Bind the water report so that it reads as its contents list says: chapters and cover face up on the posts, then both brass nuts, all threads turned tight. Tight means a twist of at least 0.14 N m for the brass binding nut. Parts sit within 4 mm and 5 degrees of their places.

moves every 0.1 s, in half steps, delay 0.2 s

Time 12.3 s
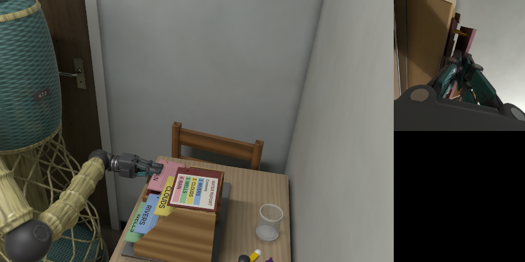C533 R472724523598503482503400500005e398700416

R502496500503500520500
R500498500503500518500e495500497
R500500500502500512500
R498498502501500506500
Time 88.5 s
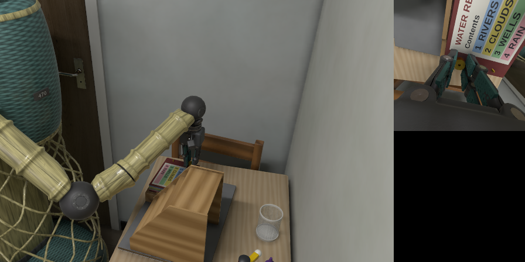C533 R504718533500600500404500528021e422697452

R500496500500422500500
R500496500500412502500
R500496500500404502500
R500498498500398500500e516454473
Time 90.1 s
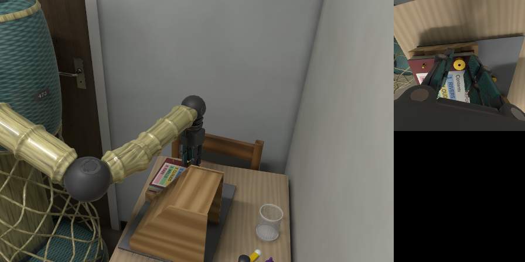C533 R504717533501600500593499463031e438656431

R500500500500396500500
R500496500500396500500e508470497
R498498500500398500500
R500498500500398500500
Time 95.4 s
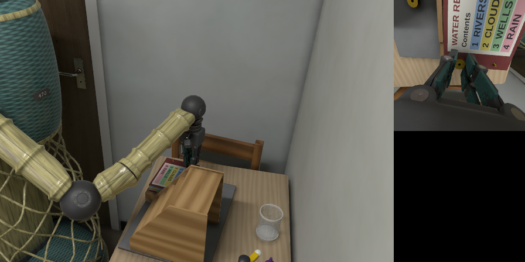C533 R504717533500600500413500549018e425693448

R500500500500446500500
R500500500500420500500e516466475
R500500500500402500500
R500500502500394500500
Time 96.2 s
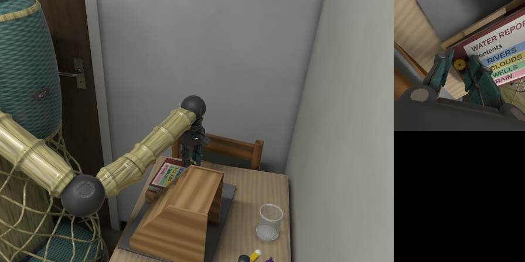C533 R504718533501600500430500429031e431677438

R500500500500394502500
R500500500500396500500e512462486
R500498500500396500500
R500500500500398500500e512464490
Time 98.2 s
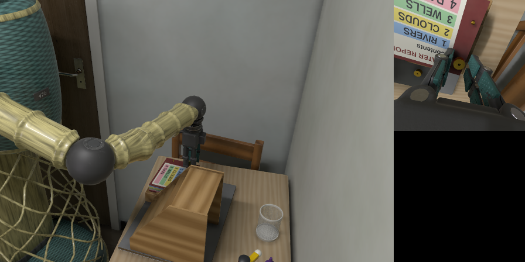C533 R504718533500600500508500600031e442641430

R500500500500424500500e502490500
R500500500500456500469
R500500500500502500500
R500498500500544500500
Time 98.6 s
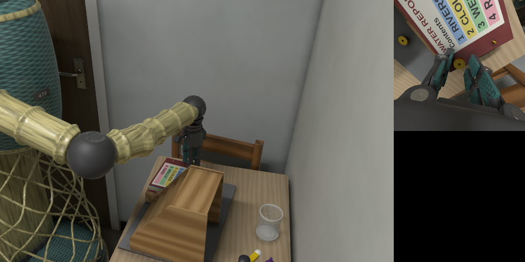C533 R504718533500600500455500589023e443638431

R500500502500576500500e496516499
R500500502500592500500
R500500502502598500500e493524497
R500500502502600500500
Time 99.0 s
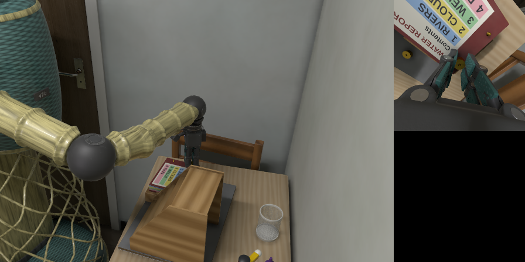C533 R504718533500600499502501600018e442640431

R498500500502598500500e494524499
R498500500502598500500
R500500502500598500500e491526497
R500500502500598500500
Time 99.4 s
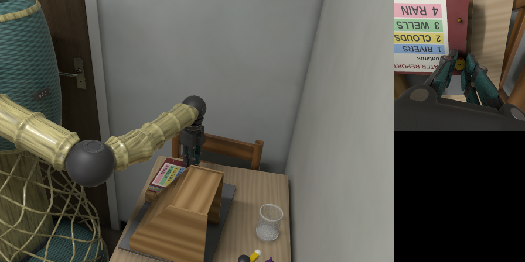C533 R504718533500600500570500571018e441645430

R500500502502598498500e492528499
R500500500502598498500
R500500500500598500500e492530503
R500500502500598500500
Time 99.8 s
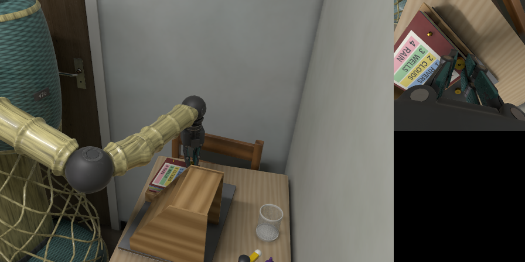C533 R504718533500600500600500495018e440650431

R498500502500598500500e490530504
R498500502502590500500
R498500500502572498500
R500500500500548498500e494520503
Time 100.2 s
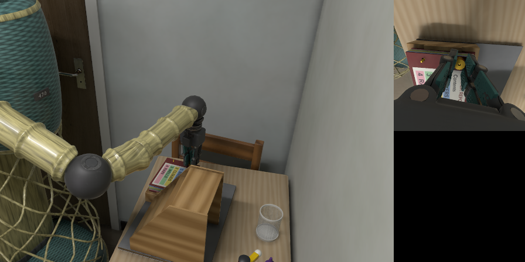C533 R504718533500600500573500432018e438657432

R500500500500522500500
hold
hold
R500500502500522500500
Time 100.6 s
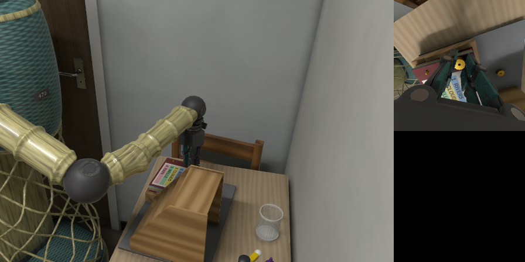C533 R504718533500600500562500421018e437659432

R500500502500548500500
R500500500500572500500
R500500500500592500500e489534508
R498500500502600500500
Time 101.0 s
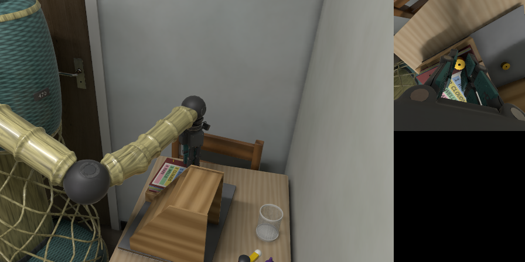C533 R504718533500600500533500406018e436662433

R498500502502602500500e486544513
R500500502500604500500
R500500500500602500500e485542517
R500500500500602498500
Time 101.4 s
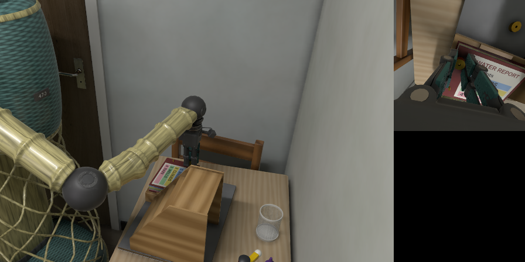C533 R504718533500600500457500410018e434671435

R498500502500602498500e483546521
R498500502502602500500
R500500502502600500500
R500500500500582500500e495512507
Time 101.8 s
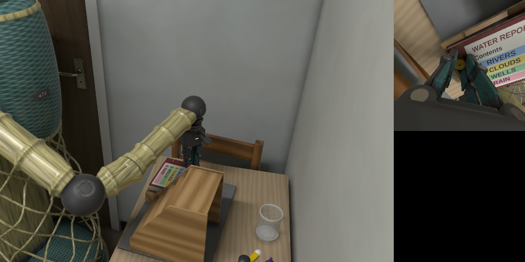C533 R504718533500600500403500475018e430681440

R500500500500558500500e502494498
R500500500500530500500
hold
hold
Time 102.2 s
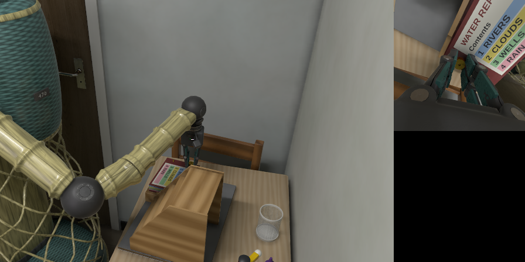C533 R504718533500600500401500511018e429682441

R498500502500478500513
R498500502500450500500
R500498500500424500500
R502498498500402500500
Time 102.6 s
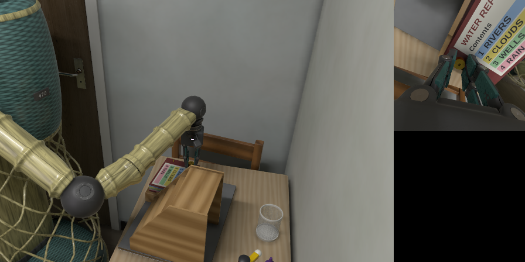C533 R504718533500600500400500493032e430680439

R500498500500396500500e515458481
R500500500500396500500
R500500500500396500500
R500498500500396500500e514462487
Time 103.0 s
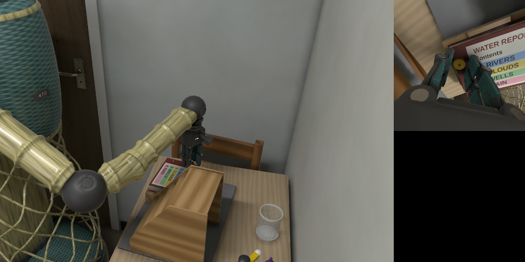C533 R504718533500600500433500426031e434670435

R500498500500396500500
R500500500500396500500
R500498500500396500500e511464492
R498500500500396502500
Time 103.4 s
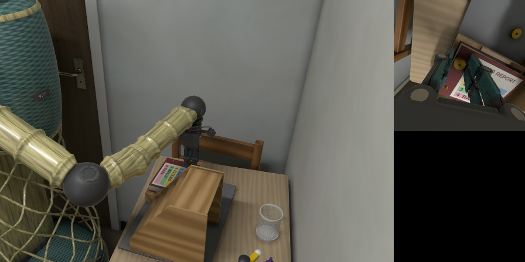C533 R504718533501600500506500400031e437661432

R500500500500398500500e510470496
R500500500500398500500
R500498500498396500500e507470495
R500498500500396500500
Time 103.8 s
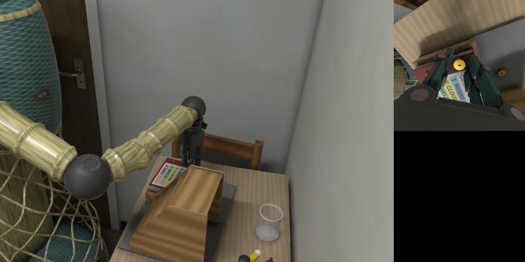C533 R504718533500600500581499441031e439654431

R500500500500396502500
R500500500500396500500e508472499
R500498502500396500500
R498500500500396500500e506480501
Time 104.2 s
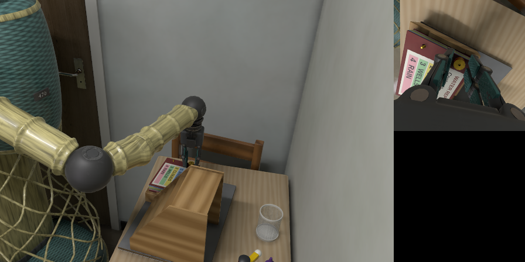C533 R504718533501600500600499507031e441647430

R500498500498396500500
R500500500498396500500e507478503
R500498500500398500500
R500500500500398500500
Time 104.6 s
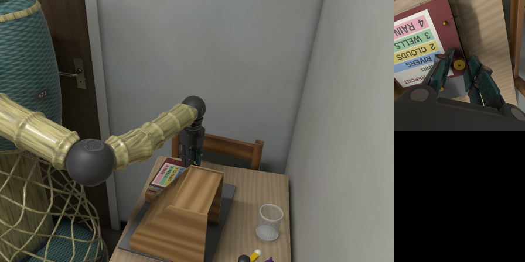C533 R504718533500600500557500582031e442642431

R500500500500396500500e504484501
R500500500500398500500
R500500500498400500500
R500498500498416500500e505486505
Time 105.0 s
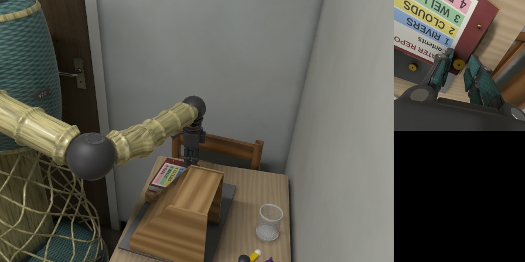C533 R504718533501600500483500599031e443638430

R498498502500436500469
R500500500500480500500
R500500500500526500500
R500500502500562500500
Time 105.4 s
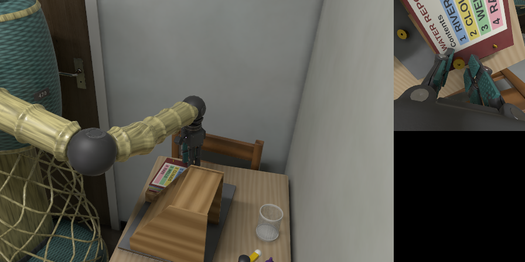C533 R504718533501600500450501587019e443635431

R500500502500586500500e496520499
R500500502502596500500
R500500500502598500500
R500500500502600500500e496522501
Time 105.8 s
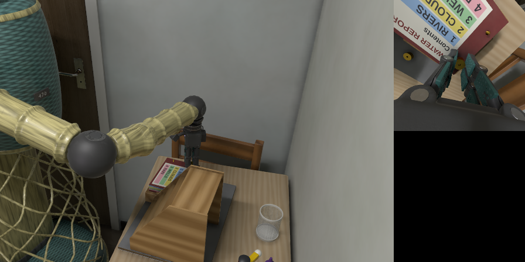C533 R504718533500600499506501600018e443638431

R500500502502600500500
R500500502502598500500e494524499
R498500502502598500500
R498500502502600500500e494526499
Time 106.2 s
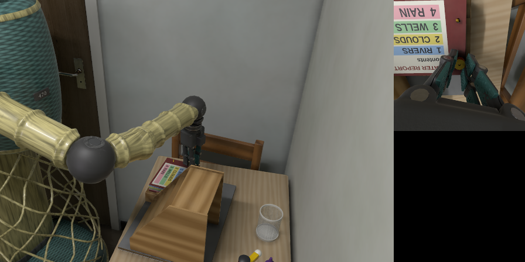C533 R504718533500600500578500562018e442642431

R500500502502600500500
R500500502502600500500e494528503
R500500502500600500500
R500500502500600500500e492530503
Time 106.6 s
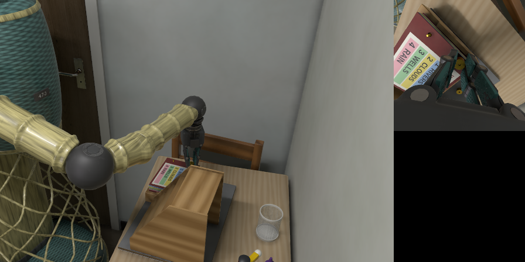C533 R504718533500600500600500492019e441648431

R500500502502598500500
R500500502502584500500
R500500502502564500500e492522499
R500500502500536500500
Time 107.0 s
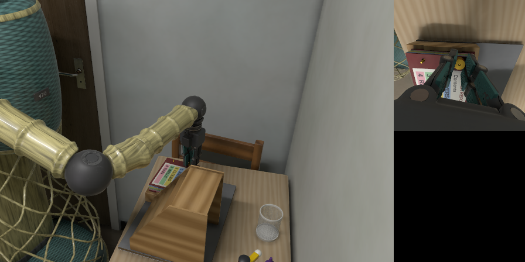C533 R504718533500600500574500433019e439653431

R500500502500514500500
hold
hold
R500500502500502500512
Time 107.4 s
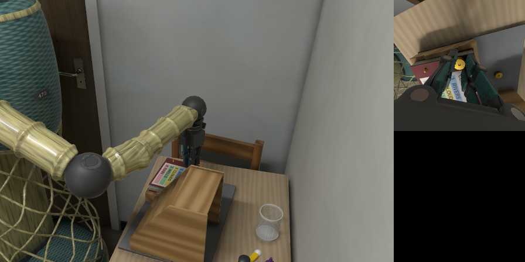C533 R504718533500600499567500426019e439654431

hold
hold
hold
R498496500
R498484500
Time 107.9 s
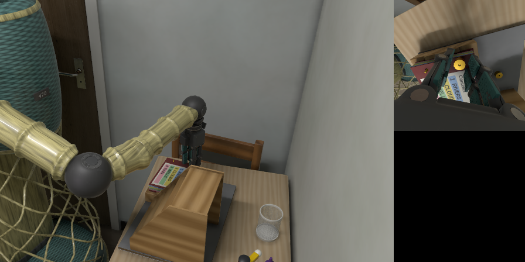C533 R504718533500600499566500425031e439654432

R500476500
R500476500
R500480500
hold
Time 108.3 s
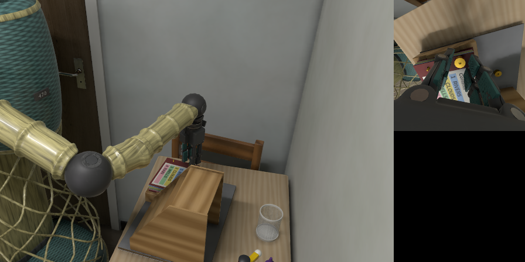C533 R504714533500600500566500425031e439652431

hold
hold
hold
hold
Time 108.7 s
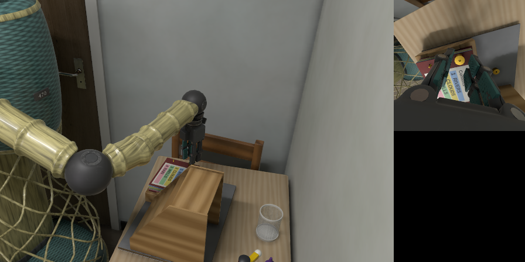C533 R504713533500600499566500425031e440652431

Re507468495
Re513438492
Re515430495
Re514434500
R500496500e512430500
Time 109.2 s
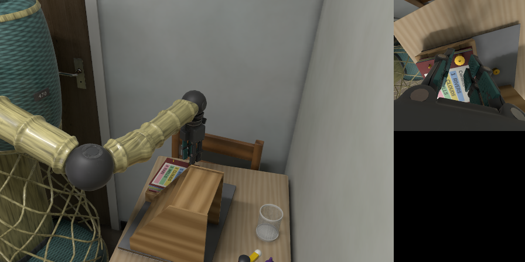C533 R504713533500600499566499425031e442641430

R500496500502500500500e513426504
R500498502e512432508
Re510432511
Re511434516
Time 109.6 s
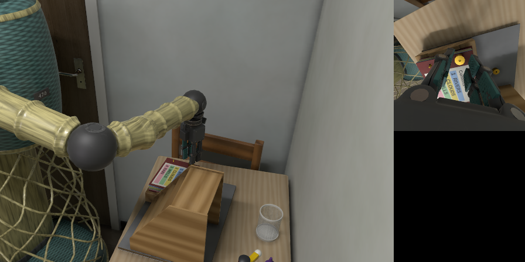C533 R504713533500600500566500425031e445626431

hold
R500498500500502500500
hold
hold
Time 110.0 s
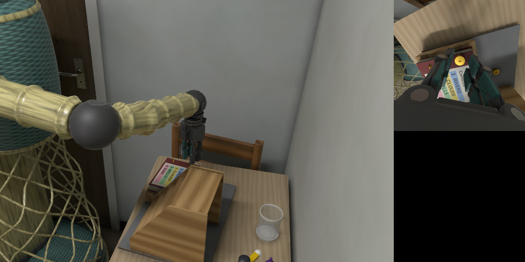C533 R504713533500600500566500425031e446617433

R500498500
hold
R500500500
hold
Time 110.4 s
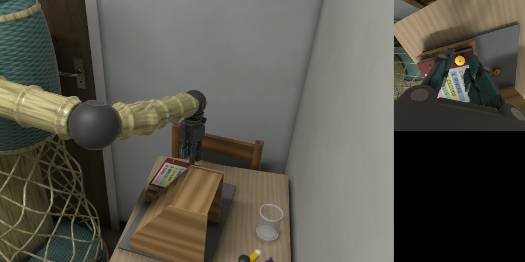C533 R504712533500600500566500425031e446617433

R500500500500498500508
R506498489500482500500
R516498475500462500500
R526498459500442500500
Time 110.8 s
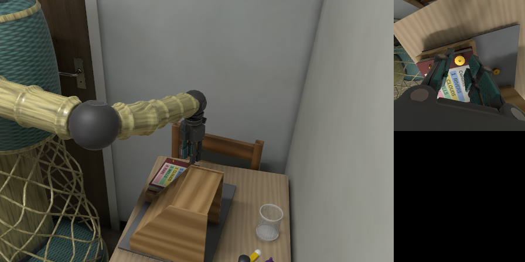C533 R505712531500600500573500431039e446617433

R534498446500424500500
R540498438500418500500
R543500432500418498500
R545502430500418498500
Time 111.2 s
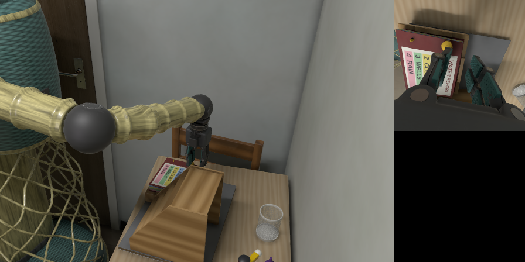C533 R512712521500600500596500474039e444617428

R543506432498418500500
R542514434498418500500
R535528445500416500500e502478502
R528544459500412498500
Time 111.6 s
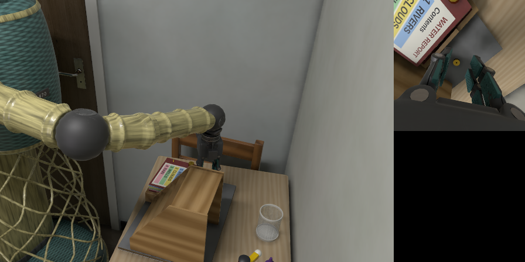C533 R521714506500600500594500535039e441619423

R520542472498420498500
R509540482498436500500
R506524489500458498500
R501510496500482498500
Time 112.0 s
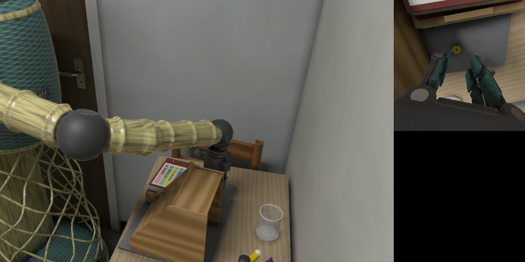C533 R526724499500600500556500583039e442620424

hold
hold
hold
Re503492504
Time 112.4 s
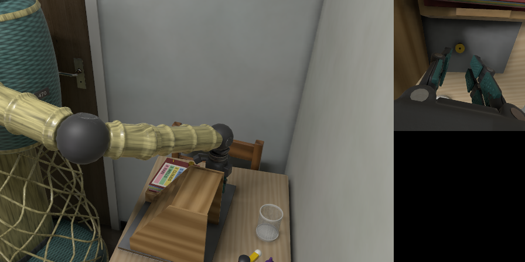C533 R526724498500600500552500585039e442621424

Re506474509
Re511460516
hold
hold
